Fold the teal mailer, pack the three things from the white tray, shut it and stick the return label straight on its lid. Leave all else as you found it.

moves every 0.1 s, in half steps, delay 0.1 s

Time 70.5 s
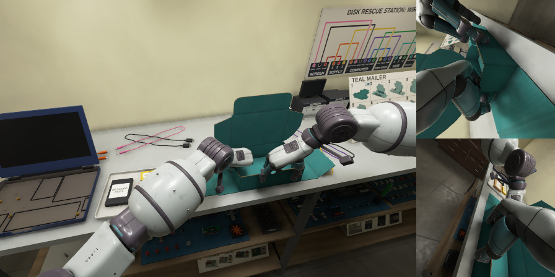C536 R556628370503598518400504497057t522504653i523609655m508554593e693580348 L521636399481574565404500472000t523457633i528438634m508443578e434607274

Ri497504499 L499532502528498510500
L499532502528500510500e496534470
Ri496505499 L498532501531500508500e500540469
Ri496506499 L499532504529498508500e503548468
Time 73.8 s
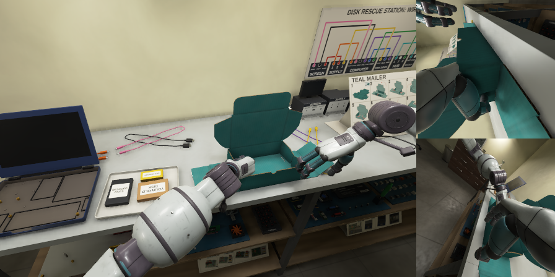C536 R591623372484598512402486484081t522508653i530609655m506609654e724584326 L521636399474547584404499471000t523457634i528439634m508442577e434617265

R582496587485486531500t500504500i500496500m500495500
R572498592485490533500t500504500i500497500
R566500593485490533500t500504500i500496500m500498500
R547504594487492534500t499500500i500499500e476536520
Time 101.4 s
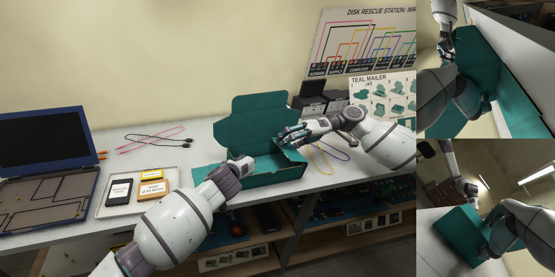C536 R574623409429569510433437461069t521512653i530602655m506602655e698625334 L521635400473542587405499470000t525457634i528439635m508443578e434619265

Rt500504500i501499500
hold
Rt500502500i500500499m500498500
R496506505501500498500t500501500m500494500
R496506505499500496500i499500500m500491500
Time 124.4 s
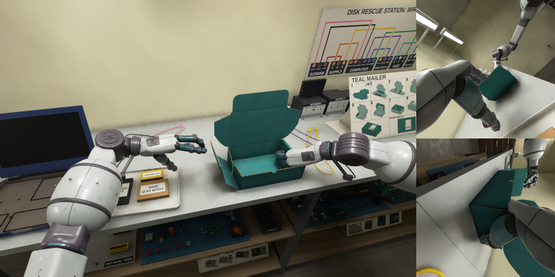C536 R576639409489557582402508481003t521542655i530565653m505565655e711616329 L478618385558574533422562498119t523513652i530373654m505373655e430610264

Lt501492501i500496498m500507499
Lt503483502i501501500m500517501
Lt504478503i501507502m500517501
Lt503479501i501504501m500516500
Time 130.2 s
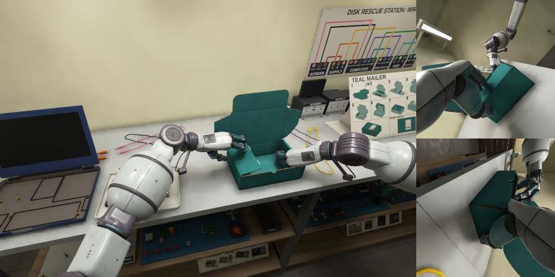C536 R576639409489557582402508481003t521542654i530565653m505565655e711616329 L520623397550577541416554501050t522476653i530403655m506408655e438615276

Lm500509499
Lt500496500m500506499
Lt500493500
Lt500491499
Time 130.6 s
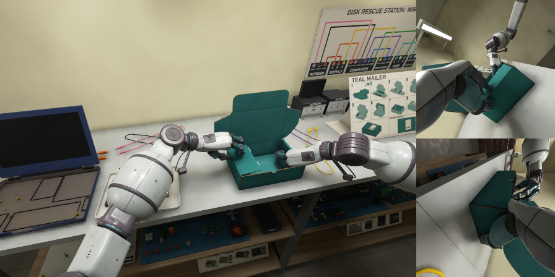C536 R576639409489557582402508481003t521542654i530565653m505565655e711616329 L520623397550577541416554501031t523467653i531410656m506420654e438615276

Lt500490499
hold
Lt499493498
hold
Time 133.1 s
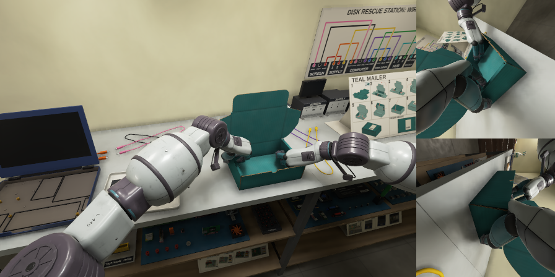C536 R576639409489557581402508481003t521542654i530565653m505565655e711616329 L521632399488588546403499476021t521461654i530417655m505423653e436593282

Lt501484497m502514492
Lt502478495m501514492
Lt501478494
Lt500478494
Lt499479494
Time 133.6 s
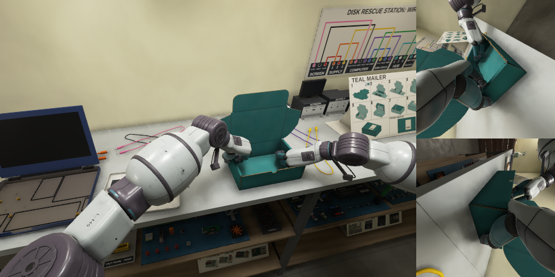C536 R576639409488557581402508481003t521542654i530565653m505565655e711616329 L521631399488588546403499477015t522460655i530423656m507427651e436593282

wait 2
L501514502510500503500
L506518500520500503500
L505518497525504501500
L501518498527506499500e481518462
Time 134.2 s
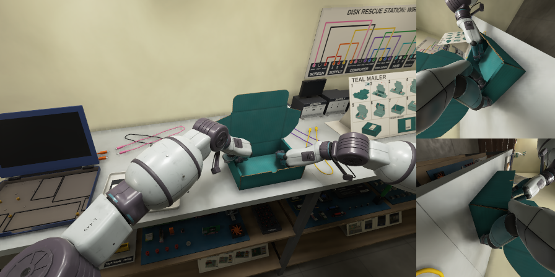C536 R576639409489557582402508481003t521542655i530565653m505565655e711616329 L521632398486584552403499476015t521461655i530423656m507428651e435594280

L498518499530510498500e479516457
L498516501530510496500
L496516501530512496500t499490496
L495518503530510496500t499490495
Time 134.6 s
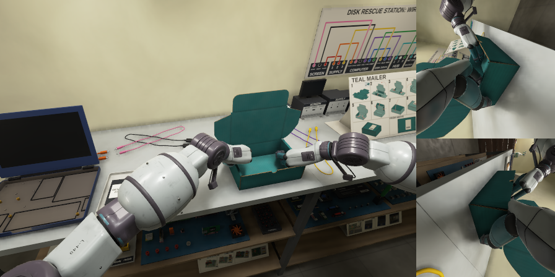C536 R576639409489557581402508481003t521542654i530565653m505565655e711616329 L521632398490572569402504482014t520460655i530423656m508429651e431597271

L493520502525508499500t499489495
L491520502521506499500t500483493
L489522501516504500500t501477493
L489526501512502501500t501475493i500505499
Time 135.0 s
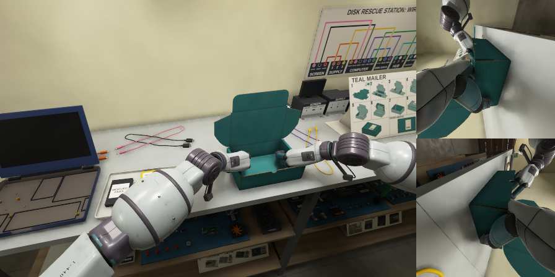C536 R576639409488557581402508481003t521542654i530565653m505565655e711616329 L521633398496558581401509489015t520461653i530423655m508430650e428601265

L489530501507500504500
L489534503503496505500
L491538504498492506500t499496500
L491542504496490507500t500494500
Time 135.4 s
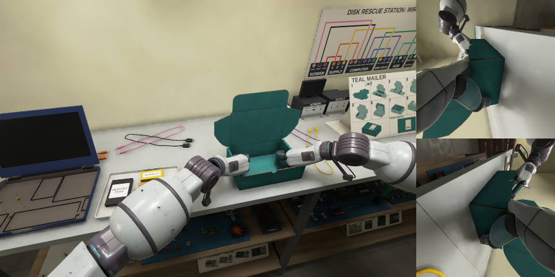C536 R576639409488557582402508481003t521542654i530566654m505565655e711616329 L520633398495552586401508490014t519457653i530420656m507426651e428604262

L493544504494488509500t501491499
L490544506495484511500t504486498
L490544508494480513500t506482496
L490546508494480513500t509479494
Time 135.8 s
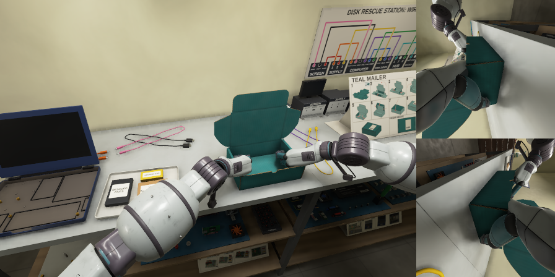C536 R576639409489557582402508481003t521542654i530566654m505565655e711616329 L521634397487552585402503483016t515460654i530420656m507426651e430608263

L487544509494486509500
hold
hold
L484528506490502497500
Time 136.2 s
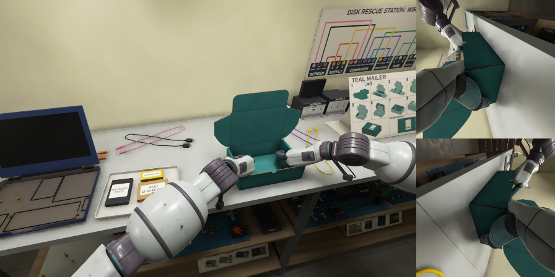C536 R576639409489557582402508481003t521542654i530566654m505565655e710616329 L521635397478551583403499475017t515460654i530420656m507426650e432612265

L486516506487508494500
L488504505488510492500
L491494504488510491500e486458496
L493492504
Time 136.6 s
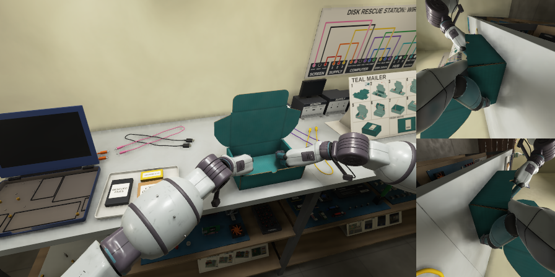C536 R576639409488557581402508481003t521542654i530565653m505565655e711616329 L521634397484555582402502480016t516459654i530419657m508426651e430608265

L495496505497502497500t505493498
Lt503490496
Lt503488495
Lt504481494i499506498m499513493
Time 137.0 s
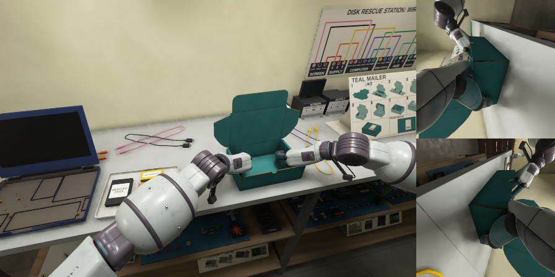C536 R576639409488557581402507480003t521542654i530566654m505565655e711616329 L520633397488558581402504483015t521461654i531421656m508428650e429604265

Lt505475493i499516495m499514492
Lt504476494
Lt503477494
Lt503476494
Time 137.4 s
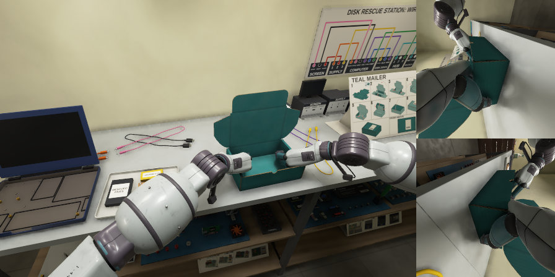C536 R576639409488557581402507480003t521542654i530566653m505565655e711616329 L520633397488558580402504483013t521459654i530423656m506429650e429604265

Lt503475493
Lt503474492
hold
hold
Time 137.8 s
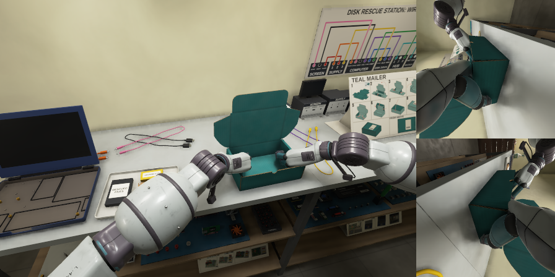C536 R576639409488557581402508480003t521542654i530565653m505565655e711616329 L520633397488558580402504483008t521457654i530427655m506430649e429604265

hold
hold
hold
L499512504504508493500
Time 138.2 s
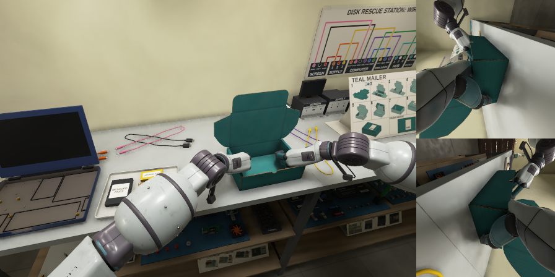C536 R576639409488557581402508480003t521542654i530565653m505565655e711616329 L519633397488558580402503483004t521455654i530431654m506431649e429604265

L497520503509514490500
L496524501510510492500
L496530501506502500500
L495534503503496503500
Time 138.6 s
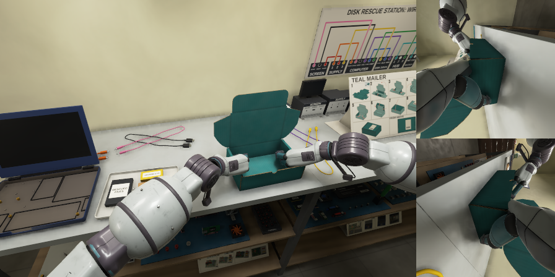C536 R576639409488557581402508480003t521542654i530566654m505565655e711616329 L519634397495554584401508488004t520455654i530430654m506430649e428604262

L495540503503494505500
L497544503500490508500
L499546504499486510500
L500548506501482513500
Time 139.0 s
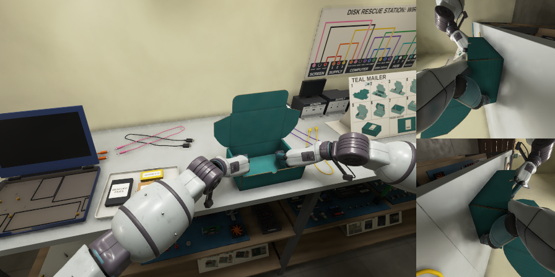C536 R576639409488557581402508480003t521542654i530566654m505565655e711616329 L519634396490554583401505484004t517453653i530429654m506429650e429606262

L500548506500480515500
L498544506501484511500
L496542507
hold
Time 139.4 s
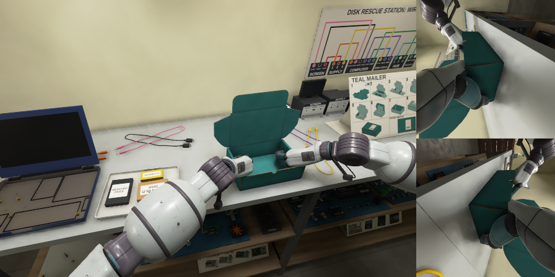C536 R576639409488557581402508480003t521542654i530566654m505565655e711616329 L519636396477555581404498473004t515453653i530429654m506429649e431612265

hold
L496546505t503500500i500504499m501507497
L498550506t499500500i500501500m500501500
Lt500500499i500499500m500499500
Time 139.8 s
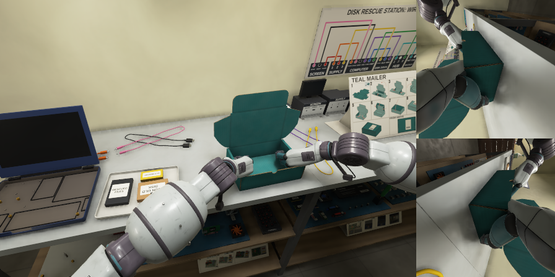C536 R576639409488557581402508480003t521542654i530566654m505565655e711616329 L520636396476555580404498472005t515456653i530430654m506430649e432612265

L494542509t500498499i500498500
Lt502498499i500498500m500498500
Lt501499500i500498500m500498500
Lt502502500i500495500m500496500
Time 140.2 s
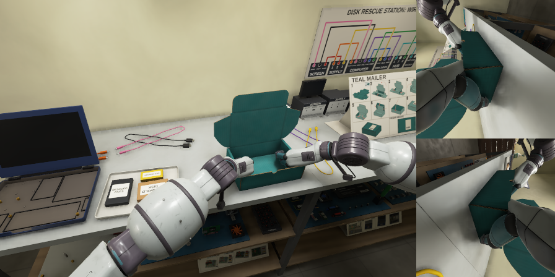C536 R576639409488557581402508480003t521542654i530566654m505565655e711616329 L520638395476559577404498472008t514457653i530428654m506428649e432611267

Li500494500m500498500
hold
Li500496501m500502500
Rt503529489i499486494m501491495 L493536511t501502500i500494501m500499501
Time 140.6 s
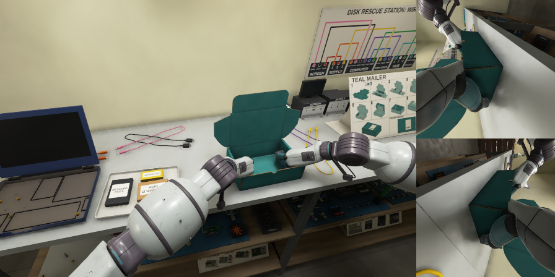C536 R576639409488557581402508480003t521542654i530566654m505565655e711616329 L520638395476559577404498472013t515459653i530424653m506426649e432611267

R500538506t501510497i500495498m500497498 L496538507t503509500i501490501m500491503
Rt500499500i500501500m500501500 L498540506t504511500i501485501m500485504
R498538506 Lt504512500i501481501m500483504
Ri500502500m500501500 Lt503511500i501477501m500485503
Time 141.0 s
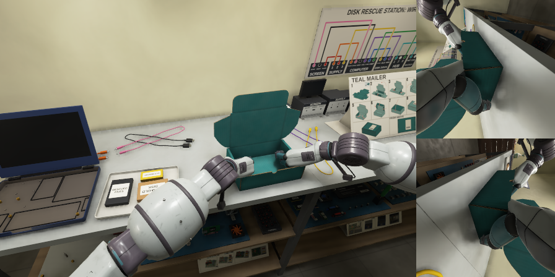C536 R576639409488557581402508480006t520540655i530566653m505566655e711616329 L520638395476559577404498472030t519467653i529418653m506415652e432612267

R500538506t501500500m500501500 Lt502511500i501474500m500486501
R502534507t501498500i501505501m500503500 L496536507t501512500i502474499m500487501
R506518508509500505500t501496499i501510501m500508500 L494520507514504504500t501512500i502476498m500488500
R510498509506496510500t501495498i501516501m500511499e523496484 L492502508514506502500t500512500i503479498m500489500
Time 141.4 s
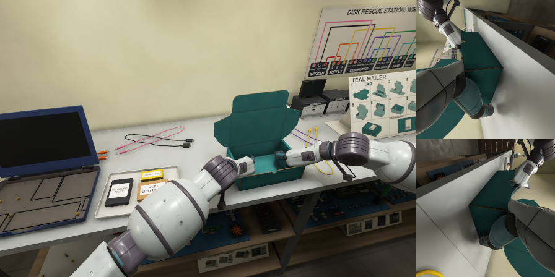C536 R576639409488557581402508480009t521538655i530567653m505569655e711616329 L521638395476559577404498472066t521481653i529392653m506397655e432612267

R511478511505494512500t501492498i500522502m500512500e527484485 L490484508512506501500t500511500i502483498m500489500
R516462511503494513500t500492499i500520501m500512500e526476487 L489466503507508498500t500511500i500498501m500489500
R513452497488494507500t500492500i499511500m500511500 L493452494493506494500t500511500i499505503m500489500
R511448489474498497500i500503500m501508500 L497448487477504492500t500512500i499504503m500489500e492444514
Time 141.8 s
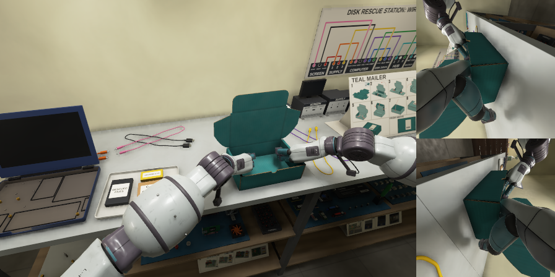C536 R578634410482558580403501478037t521530653i530591655m505583655e714612328 L519633396480559578403500475095t521495653i531375652m506383655e431609265

R508442486467500493500i500498500 L498444483465502491500t500512500i499499502m500489500
R509442484463500492500 L499440481461500491500t500511499i499497501m500492500
R512434480461502491500m500501500 L498432477461498491500t500509499i500495500
R515426477461504491500 L497426472461496489500i500495499
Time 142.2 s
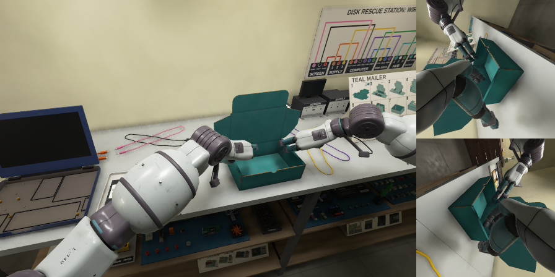C536 R580622406485575564403500477043t521526653i530590654m506589654e713603332 L519622392484576563403500476117t521510653i530375655m506371655e430598269

R523424475462508494500e486448521 L489432472462492488500
R532430475464514496500 L478446473462490488500
R545444481468522497500 L465466478464486488500
R552460485471526500500 L453482481466482487500e495478495
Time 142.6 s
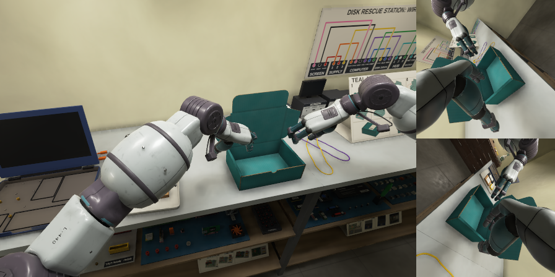C536 R586608401491589544401498484044t521526653i530590654m506590654e711593335 L516609385489590541404501471119t521514652i530371654m506370655e431590273

R558470491477530502500 L444500485468478487500e493486488
R560478492479532502500 L437508487470476488500e490492483
R560482492481534503500 L433516486470474488500e488498476
R560484494482534503500 L427516486475472487500e486498469
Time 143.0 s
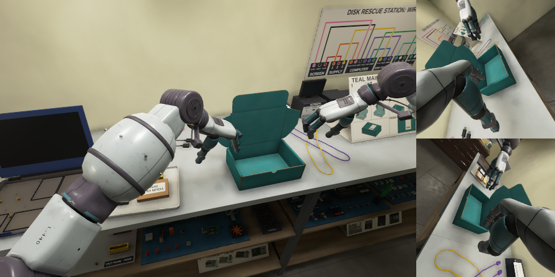C536 R598603398498595530400496506044t521526653i530590654m506590654e717589331 L504610381493598519410502456119t521514652i530371654m506370655e429587271

R562482494482534503500 L421514487478470488500e482496460
R562484492482534503500 L415514485482468491500
R560482492482534503500 L412512486487466494500
R562482494482534503500 L411512486491464495500
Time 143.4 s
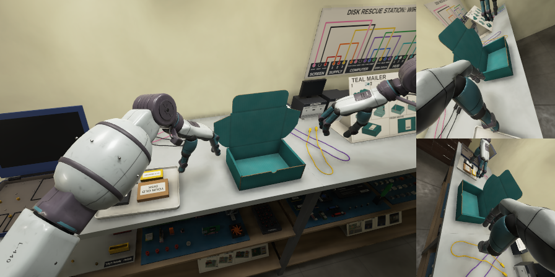C536 R611599396501598518405495531044t521526653i530590654m506590654e725586325 L488613377499600503422501437119t521514652i530371654m506370655e426586263

R562482494480532505500 L411512486495462496500
R562482494482532505500 L411510486498462499500e480488438
R556486492485528502500e527482470 L412510486499462502500
R545488494487524501500 L412508486499462502500
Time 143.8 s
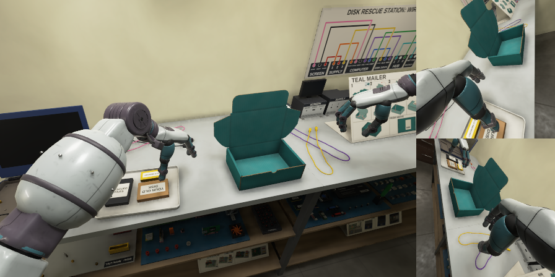C536 R624596394500600505415498553044t521526653i530590654m506590654e731583318 L470615374501600500442500418119t521514652i530371654m506370655e421586252

R526494497 L414508487500462500500
R508498500 L414508489500460500500
R498502501500500500500 L414510487499460502500
R498500501 L412510486501462502500
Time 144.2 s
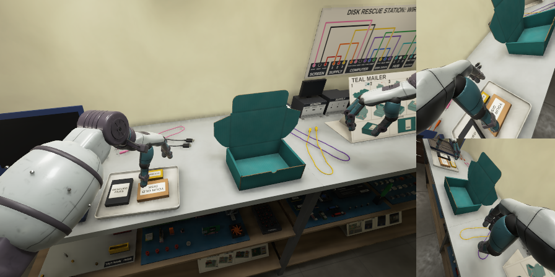C536 R628594394500600500419500559044t521526653i530590654m506590654e734581314 L452616372501600499467500406119t521514652i530371654m506370655e419584242

R500500500 L412508486501462502500e493490457
L412508486502462501500e495488465
L412508486499462502500e496490470
L414510487499462502500
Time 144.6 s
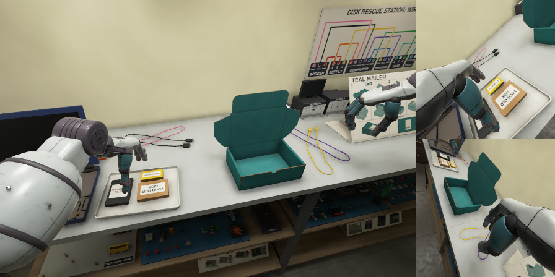C536 R628594394500600500419500559044t521526653i530590654m506590654e734581314 L434618369501600500494500400119t521514652i530371654m506370655e417582233

L422508489499466502500
L436506491499474502500
L464504494499486502500
hold
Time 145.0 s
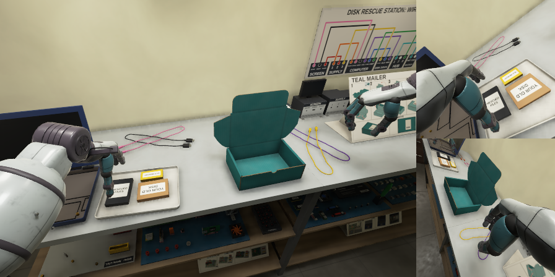C536 R628594394500600500419500559044t521526653i530590654m506590654e734581315 L419619367501600500516500401119t521514652i530371654m506370655e417582229

hold
hold
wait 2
R501498498 L501498498
R501496496 L501496496
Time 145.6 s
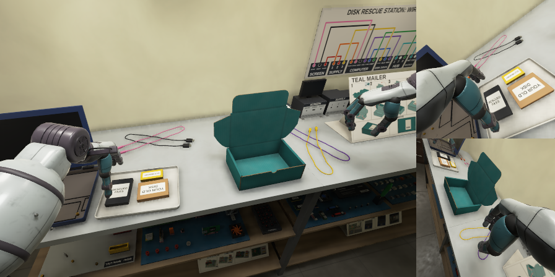C536 R628594394500600500419500559044t521526653i530590654m506590654e734581315 L418619367500600500517500401119t521514652i530371654m506370655e417582229

L501496496
hold
hold
hold
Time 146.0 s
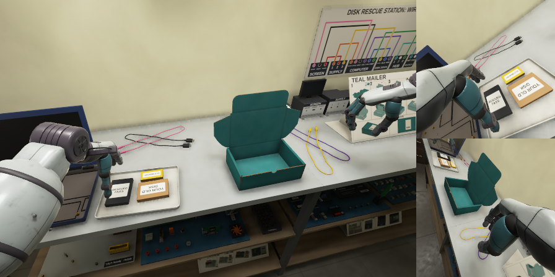C536 R628594393500600500419500559044t521526653i530590654m506590654e734581314 L419619366500600500516500401119t521514652i530371654m506370655e417582228

hold
R501500498
hold
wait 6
L504542509
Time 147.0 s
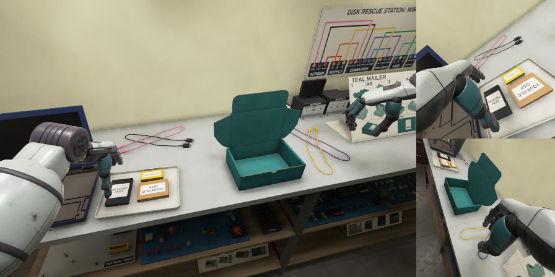C536 R628594393500600500419500559044t521526653i530590654m506590654e734581314 L419619366500600500516500401119t521514652i530371654m506370655e417582228

L506582516
L505590514500502500500
L500562506
L500544500
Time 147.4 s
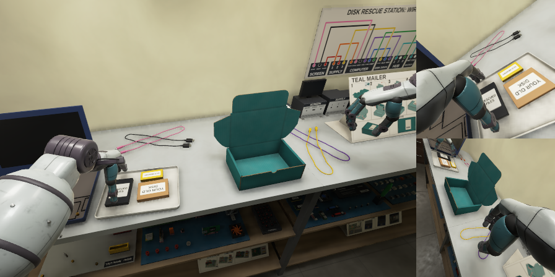C536 R628594393500600500419500559044t521526653i530590654m506590654e734581314 L419631368500600499516499401119t521514652i530371654m506370655e417585230

L502538499e500500494
L502526499
L500510500
hold
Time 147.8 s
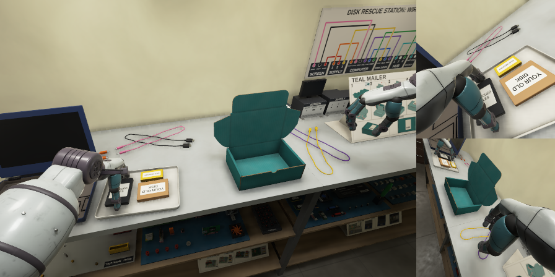C536 R628594393500600500419500559044t521526653i530590654m506590654e734581314 L420638368500600500516500401119t521514652i530371654m505370654e417585229

hold
Lt500494502i500503501m500502500
Lt500490501i500507501m500505500
Lt500487501i500510501m500508500
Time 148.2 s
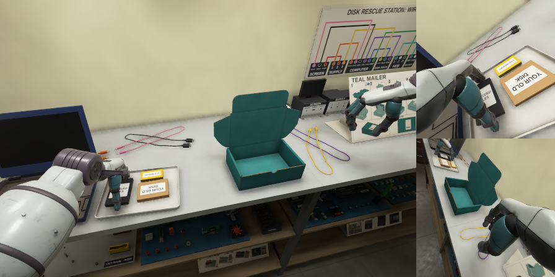C536 R628594393500600500419500559044t521526653i530590654m506590654e734581314 L420638368500600501516501401119t521511653i530372654m505370654e417585229

Lt501500500i500510500m500512500
Lt500503500i500498500m500514501
Lt500489502i500504501m500501501
Lt500475503i500508502m500498501
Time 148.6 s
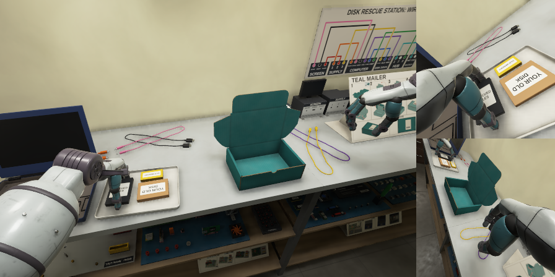C536 R628594393500600500419500559044t521526653i530590654m506590654e734581314 L420638369500600501516501401112t521510653i530377655m505379654e417585229

Lt501467502i499517502m500502501
Lt501473501m500506501
Lm500507501
Li499518503
hold
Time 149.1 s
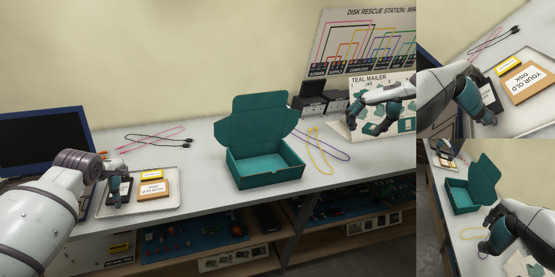C536 R628594393500600500419500559044t521526653i530590654m506590654e734581314 L420638368499600501516501401106t521503653i530377654m505376654e417585228

hold
L498482499
L500454500
L503422503
L514408502500504500500
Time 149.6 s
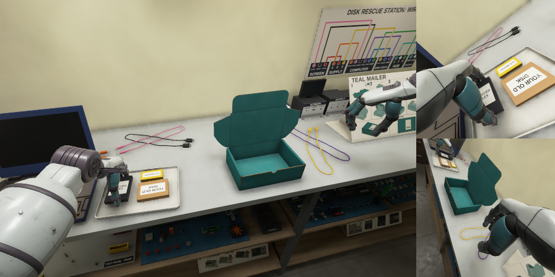C536 R628594393500600500419500559044t521526653i530590654m506590654e734581314 L419635368500600500516500401107t521503653i530376655m505376654e417585229

L540416505500516500500
L568438508498530499500
L586466513498538499500
L589484514500540500500e503498526
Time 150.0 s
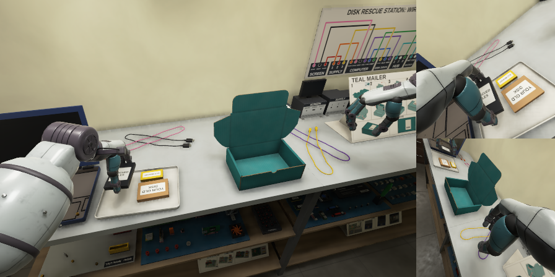C536 R628594393500600500419500559044t521526653i530590654m506590654e734581314 L427619369500600500505500400107t521503653i530376655m505376654e417583232

L588492512500540500500e504498530
L589492510501540498500e505500535
L589492510499540498500
L590492512499540498500
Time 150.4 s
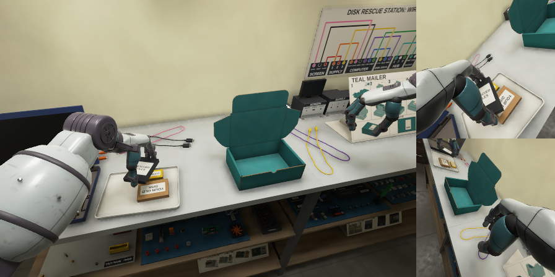C536 R628594393500600500419500559044t521526653i530590654m506590654e734581314 L445616372499600500477500403107t521503653i530376655m505376654e418583238

L589492514501540498500
L588492512500540500500t500476502i500519503
L588492512500538500500e514504554
L590492512498538499500e517502559
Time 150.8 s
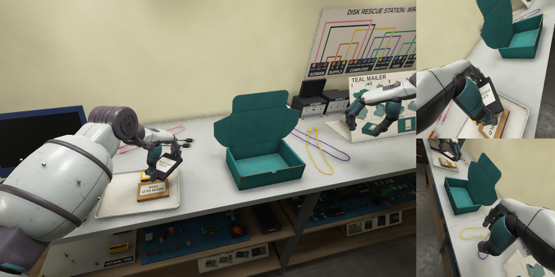C536 R628594393500600500419500559044t521526653i530590654m506590654e734581314 L463615374500600500450500413107t521503653i530376655m505376654e420585247

L596492514499540498500e520502564
L600494515501540498500
L605494518500538500500
L610494522498534499500
